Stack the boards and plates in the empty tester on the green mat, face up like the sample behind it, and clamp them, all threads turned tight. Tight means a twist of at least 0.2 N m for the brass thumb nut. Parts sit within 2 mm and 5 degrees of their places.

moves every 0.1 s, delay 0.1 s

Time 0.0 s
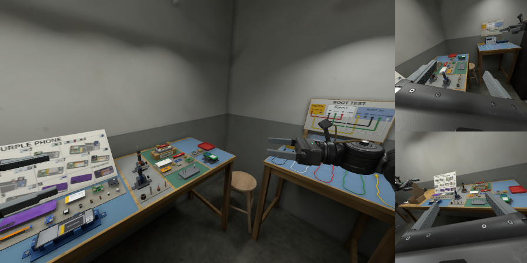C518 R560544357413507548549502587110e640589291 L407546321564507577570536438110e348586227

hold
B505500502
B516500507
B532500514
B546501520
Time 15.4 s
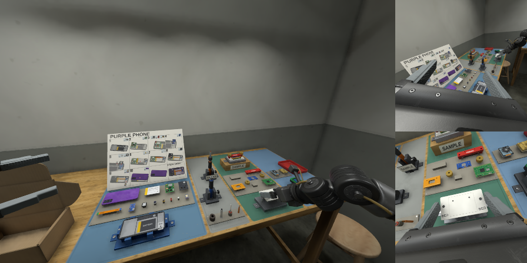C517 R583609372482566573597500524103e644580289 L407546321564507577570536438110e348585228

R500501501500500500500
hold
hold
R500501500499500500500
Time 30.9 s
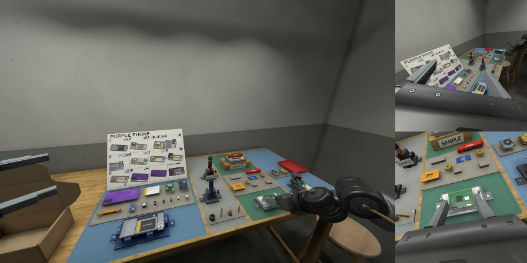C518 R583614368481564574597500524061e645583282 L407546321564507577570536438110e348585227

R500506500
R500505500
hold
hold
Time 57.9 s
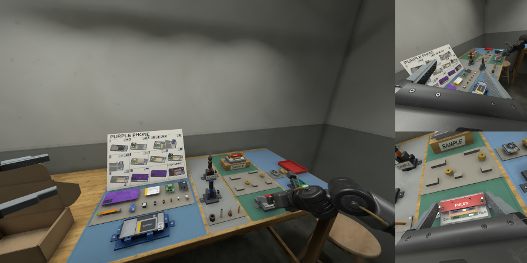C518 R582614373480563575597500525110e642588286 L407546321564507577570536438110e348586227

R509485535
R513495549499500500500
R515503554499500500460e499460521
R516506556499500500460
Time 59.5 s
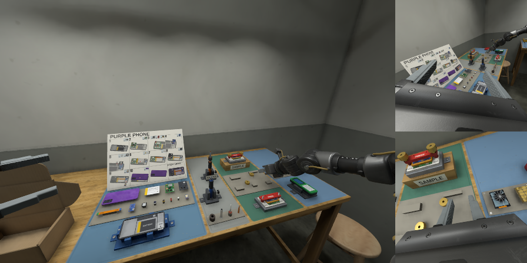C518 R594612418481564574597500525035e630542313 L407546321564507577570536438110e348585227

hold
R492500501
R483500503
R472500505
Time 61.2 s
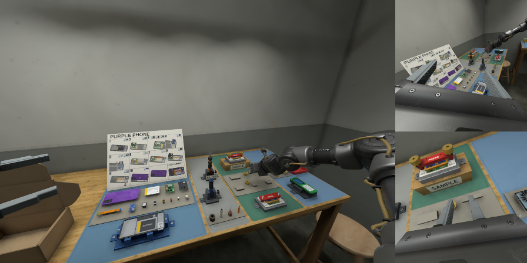C518 R579612422489564576599500514035e619536324 L407546321564507577570536438110e347585227

R491500503500521500500
R491500503500521500500
R492500502500519499500
R493499502500515499500
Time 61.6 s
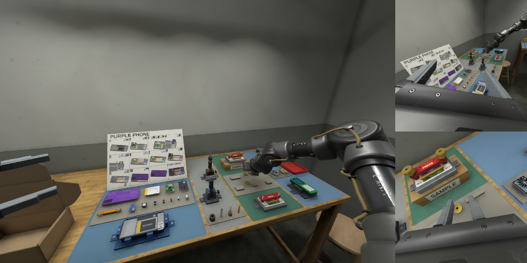C518 R575612423510564576599500487035e606531332 L407546321564507577570536438110e348585227

R495499501500511500500
R498500500500507500500
hold
R500500500
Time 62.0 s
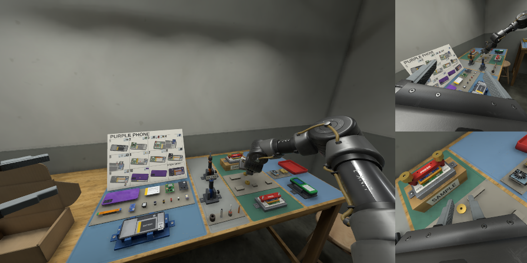C518 R574612423521564574596500473035e596529337 L407546321564507577570536438110e348585227

hold
hold
R499500500500496500500
R498500499500491500500
R497500499500486500500
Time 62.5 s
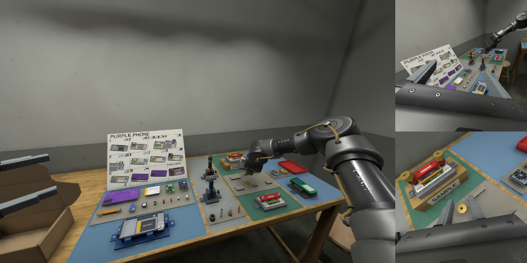C518 R573612424519564575597500476035e596529337 L407546321564507577570535438110e348585227

R496500498500483500500e529507486
R496500498500485501500
R497500499500488501500
R498499500
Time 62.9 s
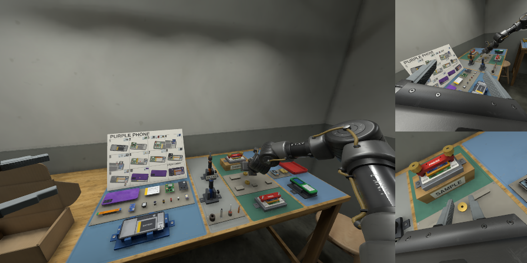C518 R572612423504564577600500495035e605531333 L407546321564507577570536438110e347585227

R499499500500497500500
hold
hold
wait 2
R500506499
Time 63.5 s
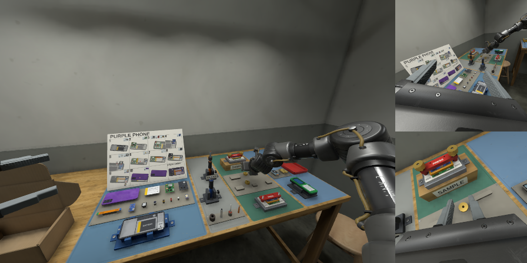C518 R571612423500564577600500500035e608532331 L407546321564507577570536438110e348585227

R500511499
R500515499
R500513500
R500512500
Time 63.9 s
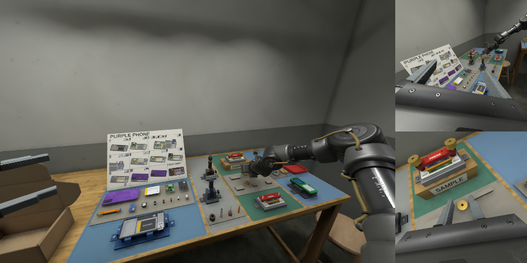C518 R571616423500564577600500499035e607533332 L407546321564507577570536438110e348585227

R500510500
R500506500
R500503500
hold
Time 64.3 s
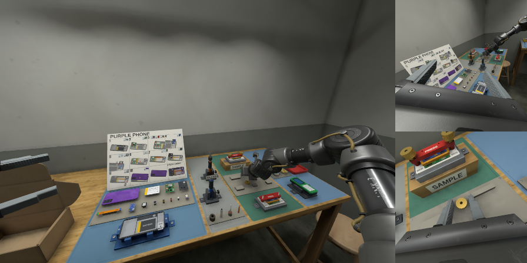C518 R571619423500564577600500500035e606535333 L407546321564507577570536438110e348585227

hold
R500499500500500500483
hold
hold
hold
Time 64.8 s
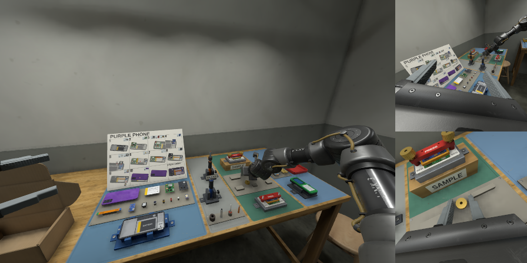C518 R571619423500564577600500500026e606535333 L407546321564507577570536438110e348585227

hold
hold
R500500500500500500492
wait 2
R500489500
R501478498
R504464491500499500500
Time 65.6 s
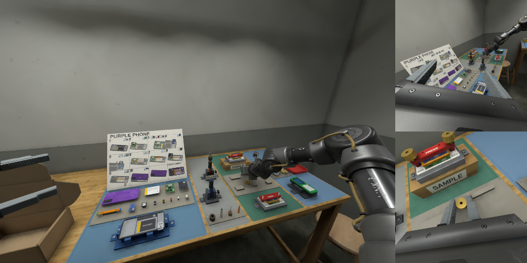C518 R571617423500564577600500500024e606535333 L407546321564507577570536438110e348585227

R508460481500497500500
R516469467500495500500
R522484455500493500500e553511456
R525497447499492500500e560530449
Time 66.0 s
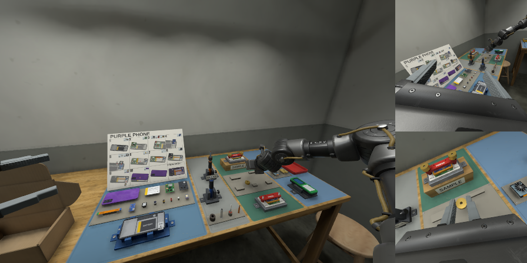C518 R576604414497564577600500504024e615529324 L407546321564507577570535438110e348585227

R525500447500492500500e559550446
R521502452500493500500e551573449
R516502457500493500500e538600455
R515502460500493500500e518610464
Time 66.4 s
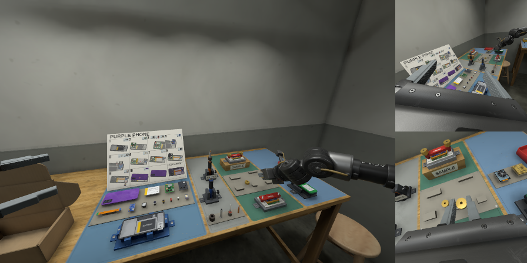C518 R584604395489564576599500514024e637546304 L407546321564507577570536438110e348586227

R518502457499493500500e506599466
R521504457499494499500e502568465
R518505465499496499500e504537467
R513507476500497499500e504515474
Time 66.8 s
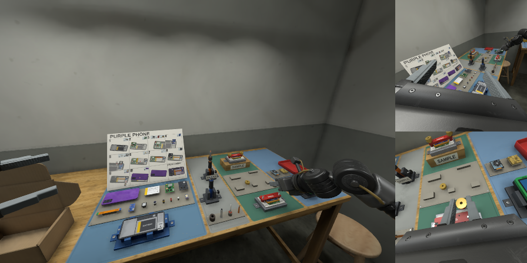C518 R590605379482564575597500524024e642583290 L407546321564507577570536438110e347586227

R506505488
hold
hold
hold
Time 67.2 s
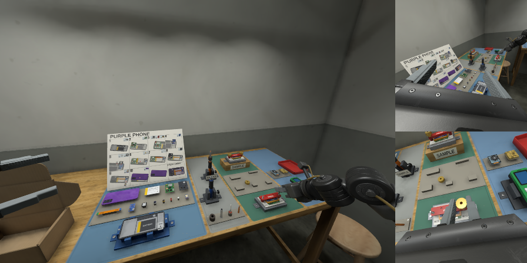C518 R593606375481564575597500525024e643588284 L407546321564507577570536438110e348585227

R501500500
hold
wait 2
R500501500
R499502500
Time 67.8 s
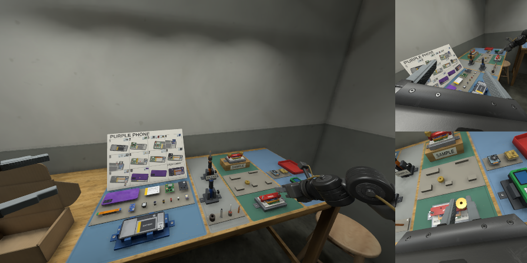C518 R593606375481564575597500525024e643588284 L407546321564507577570536438110e348585227

R500504500e502497496
R500505500e503494495
R500505499e503496494
R499505499
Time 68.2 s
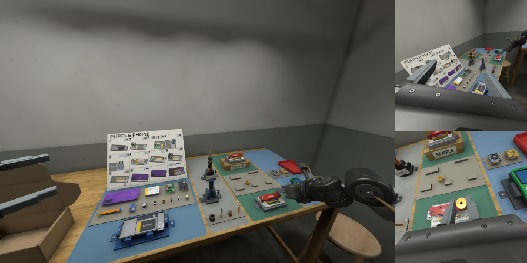C518 R593608375481564574597500525024e644587282 L407546321564507577570536438110e348585227

R500505500
R500505500
R500505500
hold
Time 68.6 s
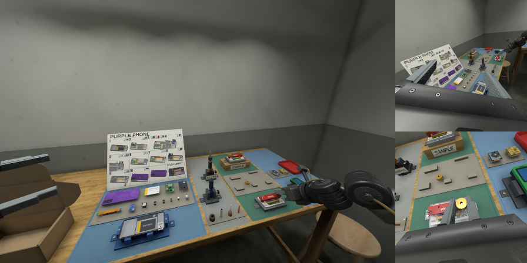C518 R593610375481564575597500525024e644587281 L407546321564507577570536438110e348586227

hold
hold
R500501500499500500518
hold
hold
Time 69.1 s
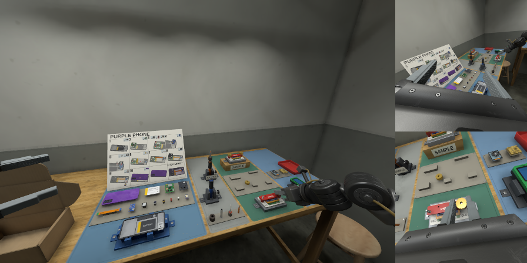C518 R593610375481564575597500525024e644588281 L407546321564507577570536438110e348586227

R500501500
hold
hold
R500499500499498500500
R500499500495491498500
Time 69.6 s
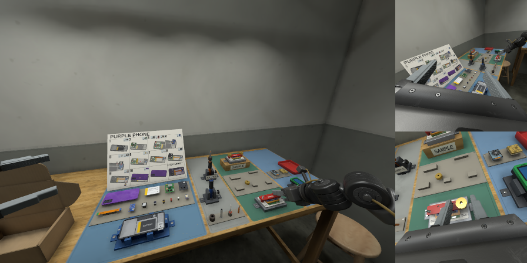C518 R593611375481564574597500525042e644588281 L407546321564507577570536438110e348586227

R499499500490481496500
R499500499484468491500
R499501498480459487500
R499501497479454483500
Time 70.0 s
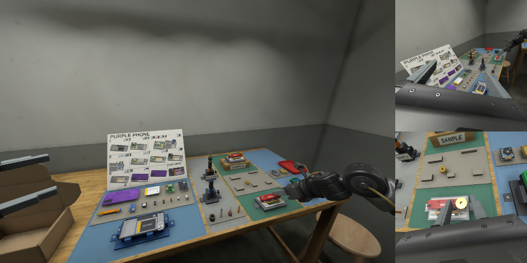C518 R592611375469573560589499546042e644580286 L407546321564507577570536438110e348586227

R499501497481454480500
R499501497485453478500
R499502498488453476500e455417551
R500502498492453474500e446418544
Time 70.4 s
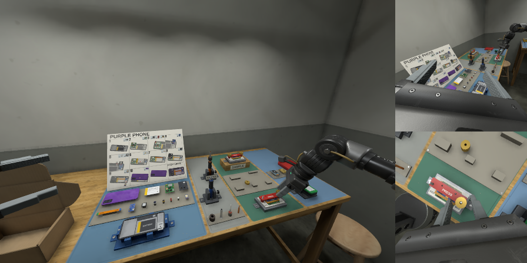C518 R592611374466592518546499589042e638550305 L407546321564507577570536438110e348586227

R503500499497456474490
R503499499500464479500
R502500499501475485500
hold
